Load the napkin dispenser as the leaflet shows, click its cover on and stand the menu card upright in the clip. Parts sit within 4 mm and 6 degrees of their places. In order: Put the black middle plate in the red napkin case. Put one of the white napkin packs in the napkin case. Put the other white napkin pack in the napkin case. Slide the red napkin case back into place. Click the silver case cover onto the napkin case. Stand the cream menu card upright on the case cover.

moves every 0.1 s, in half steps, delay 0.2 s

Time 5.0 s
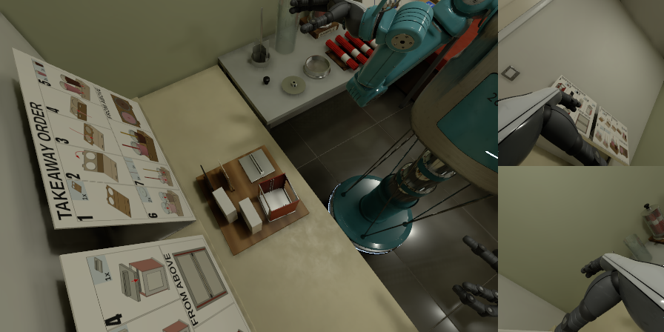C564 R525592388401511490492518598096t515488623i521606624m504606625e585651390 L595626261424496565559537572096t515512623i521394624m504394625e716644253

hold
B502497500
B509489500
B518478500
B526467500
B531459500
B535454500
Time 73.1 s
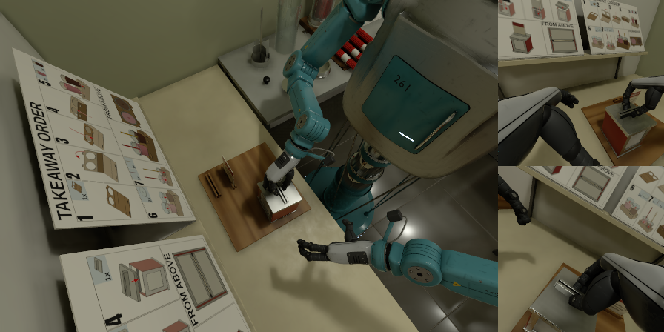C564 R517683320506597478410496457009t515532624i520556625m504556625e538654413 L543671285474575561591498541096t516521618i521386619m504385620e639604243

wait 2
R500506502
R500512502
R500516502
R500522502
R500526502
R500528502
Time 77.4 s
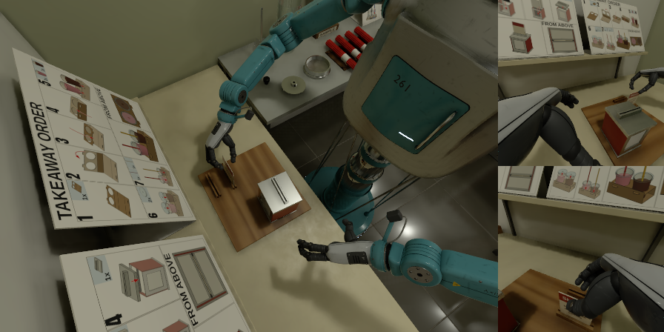C564 R475689347527583450412500452030t516524625i521569626m504569625e527640439 L543671285474575561591498541096t516521618i521386619m504385620e639604243

hold
hold
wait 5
R502500498
hold
hold
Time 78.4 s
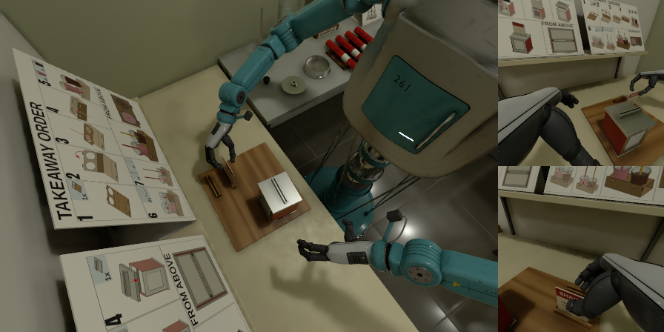C564 R474691348527582450412499452030t516524625i521569626m504569625e527640440 L543671285474575561591498541096t516521618i521386619m504385620e639604243

hold
R500520500498500498500t500506500i500494500m500495500
R500538498
R503544495t499506500i500494500m500495500
R504536493t499505500i500494500m500495500
R503522495t500505500i500494500m500495500
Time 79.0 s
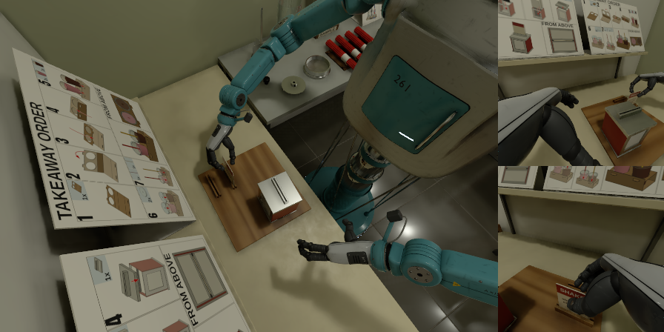C564 R475695347528582450412500452021t516528625i521565626m504565625e528642438 L543671285474575561591498541096t516521618i521386619m504385620e639604243

Rt500505500i500494500m500495500
Rt500505500i500494500m500495500
Rt500505500i500493500m500495500
Rt500505500m500495500
Rt500506500i500496499m500495500
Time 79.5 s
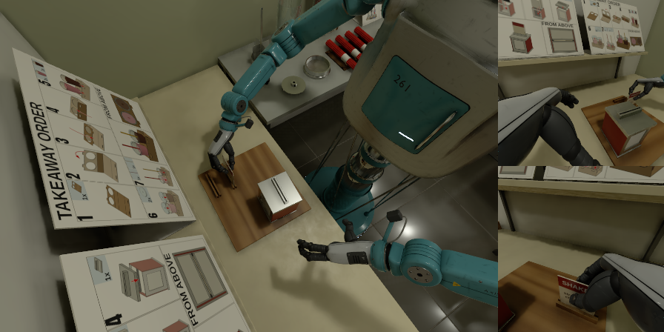C564 R475700346528582450412500452004t515536625i521555626m504557625e529643436 L543671285474575561591498541096t516521618i521386619m504385620e639604243

Rt501509497i499492497m500498499
Rt503525489i498482492m501494496
Rt505538477i497473485m501489492
Rt506540474i497470482m501487492
Rt506540475i496469482m501486492
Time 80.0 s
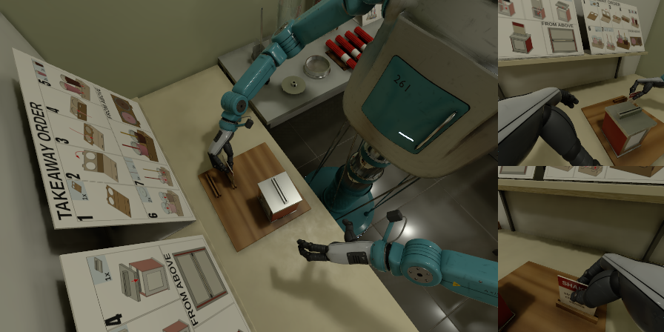C564 R475700346528582450412500452000t515540625i521552626m504553625e529643436 L543671285474575561591498541096t516521618i521386619m504385620e639604243

Rm500487493
hold
Rt508540475i497474486
Rm504487493
hold
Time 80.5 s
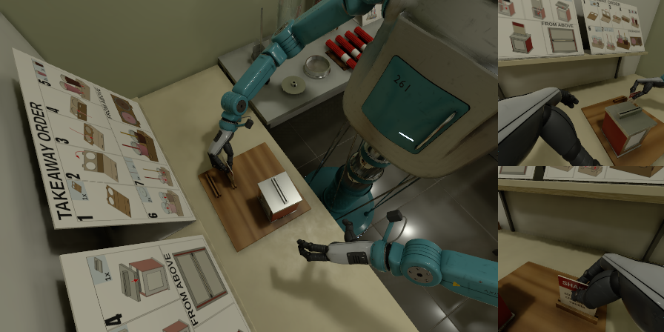C564 R475700346527582449412500452000t515541624i521551626m501552624e529643436 L543671285474575561591498541096t516521618i521386619m504385620e639604243

hold
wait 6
R500482500
R500462500
R503448495
R511444488498502500500
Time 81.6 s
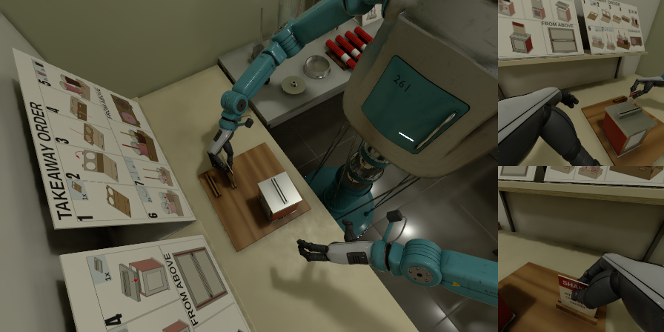C564 R475698346527582450412500452000t515541624i521551626m501552624e529643436 L543672285474575561591498541096t516521618i521386619m504385620e639604243

R527436473497502503500
R540430458499504506500
R551424446501504506500
R556420443500504508500
R560420444498504508500
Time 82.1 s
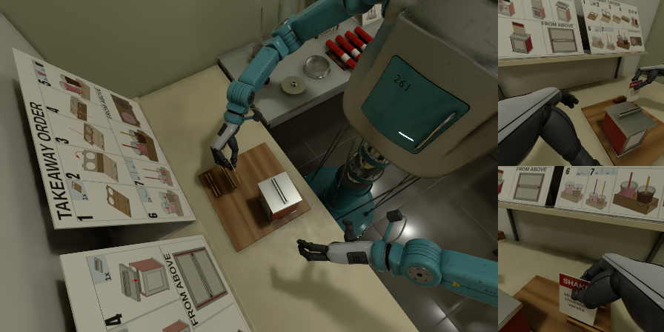C564 R483679338523582448411497454000t516542624i521552626m502551624e529643438 L543671285474575561591498541096t516521618i521386619m504385620e639604243

R564426445499504506500
R575438449503504505500
R586450454e507518450
R595466460506502499500e511520451
R596484466506500499500
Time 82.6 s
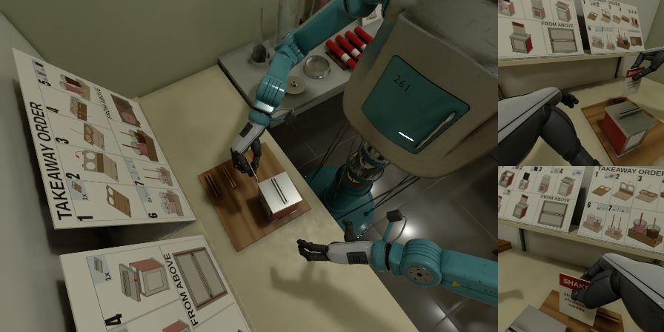C564 R499663326517584448410492458000t516542624i521552626m502551624e531647430 L543671285474575561591498541096t516521618i521386619m504385620e639604243

R579498475506500499500
R555504482
R529504490502500498500
hold
hold
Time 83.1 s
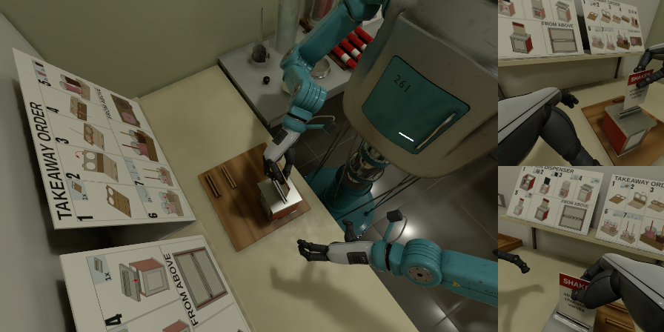C564 R518660318517586452409494458000t516542624i521552626m502551624e536652419 L543671285474575561591498541096t516521618i521386619m504385620e639604243

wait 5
R500502500
R498504498
R495508495
R495508495
R495510497
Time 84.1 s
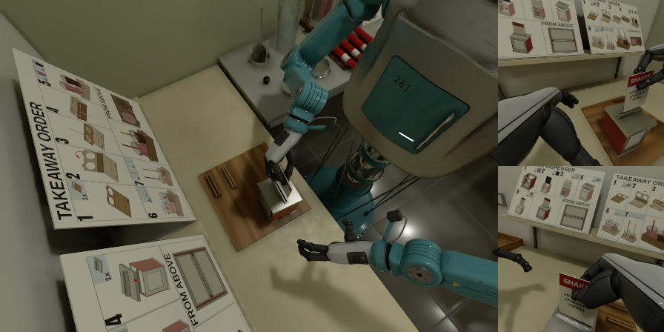C564 R518660318517586452409495458000t516542624i521552626m502551624e536653418 L543671285474575561591498541096t516521618i521386619m504385620e639604243

R498510498
R500510500
R502510500500500502500
R505508503496498507500
R500500500500500500500
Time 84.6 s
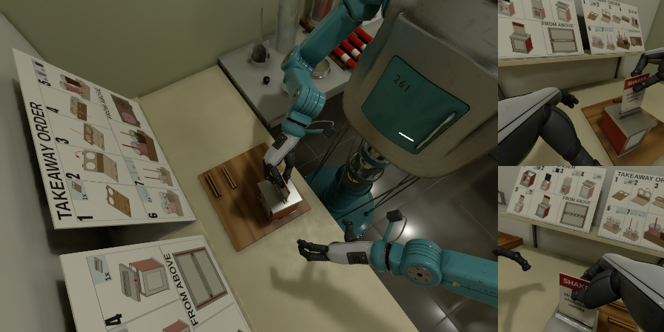C564 R518663317517586452409495458000t516542624i521552626m502551624e537653418 L543671285474575561591498541096t516521618i521386619m504385620e639604243

R497500497
hold
hold
hold
hold
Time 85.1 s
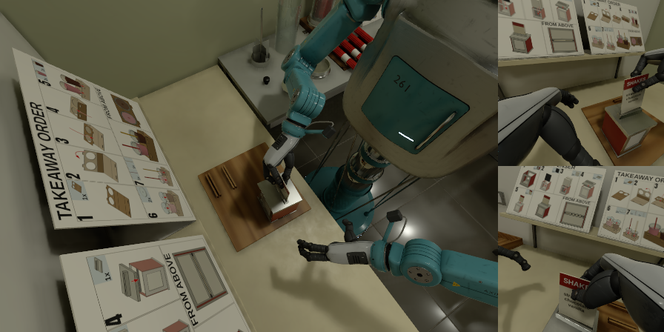C564 R517663317517586452409494458000t516542624i521552626m502551624e537653418 L543672285474575561591498541096t516521618i521386619m504385620e639604243

hold
R500494500
R500486500
R500486500
hold
hold
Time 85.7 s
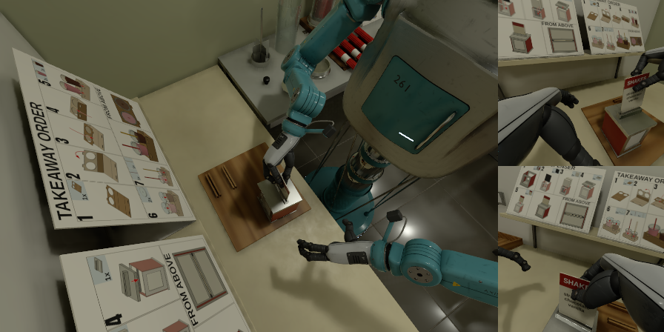C564 R517661317517586452409494458000t516542624i521552626m502551624e536653418 L543671285474575561591498541096t516521618i521386619m504385620e639604243

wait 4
R500502500
R498506500
R498510498
R500512498
R502510500500498502500
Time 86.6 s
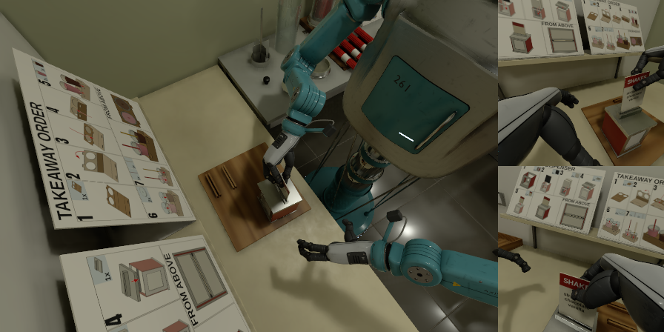C564 R517662317517586452409494458000t516542624i521552626m502551624e536653418 L543671285474575561591498541096t516521618i521386619m504385620e639604243

R505508503496498507500
R511508507493498513500
R511508505493498513500
R508508502
R502510502498500502500
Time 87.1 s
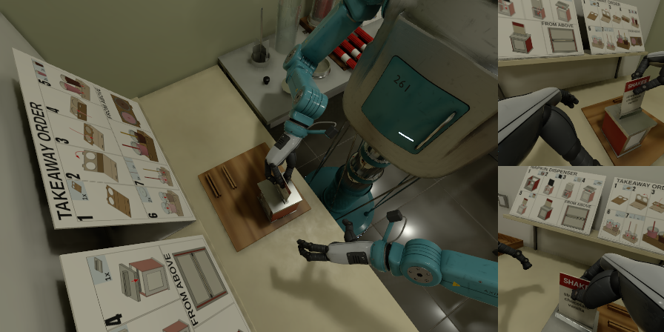C564 R519664318511585449411486457000t516542624i521552626m502551624e539654421 L543671285474575561591498541096t516521618i521386619m504385620e639604243

R497510503494500499500
R496510507491500496500
R496510509489500495500
R496508509489500495500
R496508507491500496500
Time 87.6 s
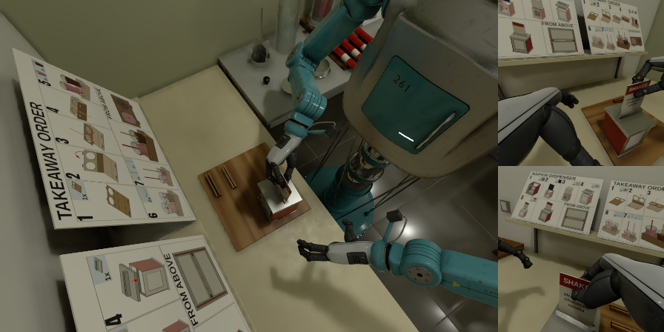C564 R519667319512583445411485457000t516542624i521552626m502551624e541655424 L543671285474575561591498541096t516521618i521386619m504385620e639604243

R497508503
R500508502
hold
hold
hold
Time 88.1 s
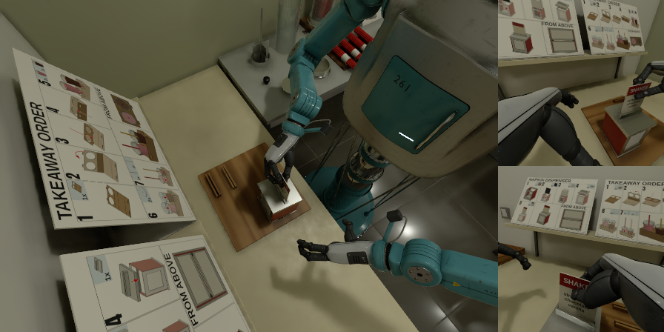C564 R518668320514579440411484458000t516542624i521552626m502551624e543655429 L543671285474575561591498541096t516521618i521386619m504385620e639604243

Rt504521490i499485494m502494497
Rt499500500i500499500m500499500
R500504500500498500500t500499500i499501500m500501500
Rt499499500i499501500m499502500
Rt499499500i499502500m500502500
R500498500t499498500i499502500m500503500
R499484506t499491500i500511499m500508500
R496468516t499486500i500516499m500513500
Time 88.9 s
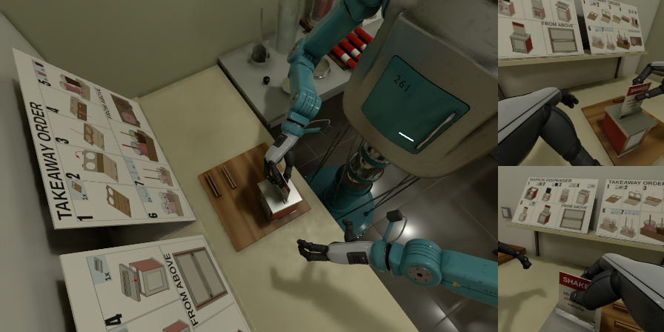C564 R518669320514579441411484458001t516539624i521555627m501554624e543655429 L543672285474575561591498541096t516521618i521386619m504385620e639604243

R494450525i500512499m502512501
R492440533t500494500e470476522
R496440534t500498500m502503501e470476522
R501446533i500499500m501501500e477480521
R512452536i500499500e486482524
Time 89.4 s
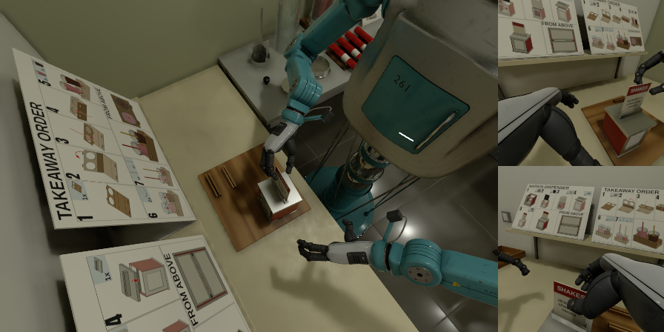C564 R517659325514579440411484458028t515525624i521569625m503568625e539652432 L543671285474575561591498541096t516521618i521386619m504385620e639604243

R519456541e491482529
R522466538
R516474528
R509486514
hold
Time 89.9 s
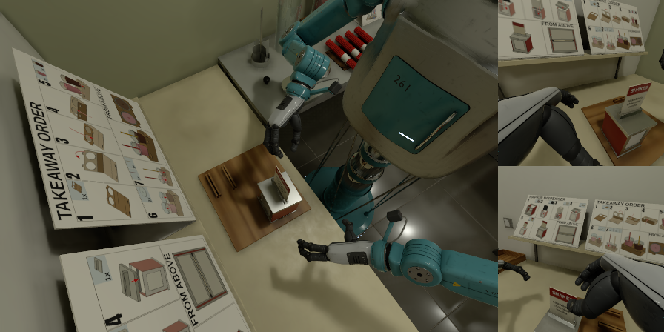C564 R520647335514579440411484458029t515525624i521569625m504569625e535647439 L543671285474575561591498541096t516521618i521386619m504385620e639604243

hold
hold
hold
hold
hold
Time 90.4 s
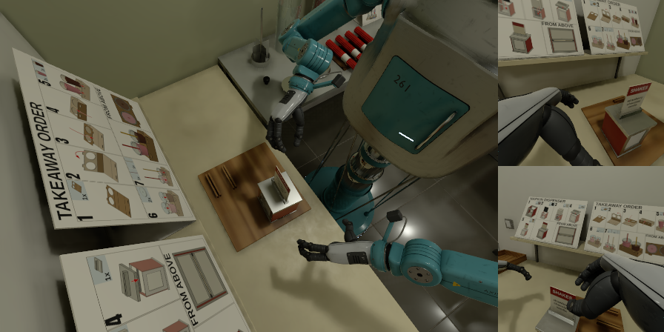C564 R521645336514579441411484458029t515525624i521569625m504569625e535646440 L543671285474575561591498541096t516521618i521386619m504385620e639604243

hold
hold
hold
hold
hold
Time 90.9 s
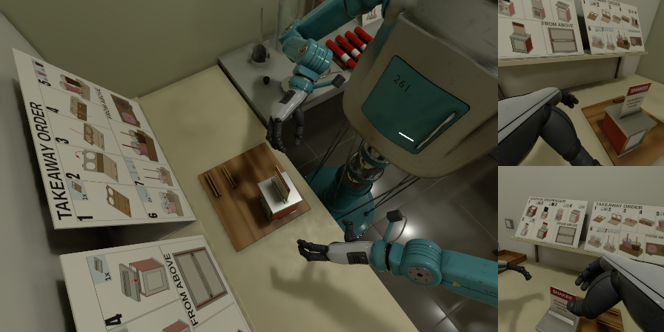C564 R521645336514579441411484458029t515525624i521569625m504569625e535646440 L543671285474575561591498541096t516521618i521386619m504385620e639604243

done
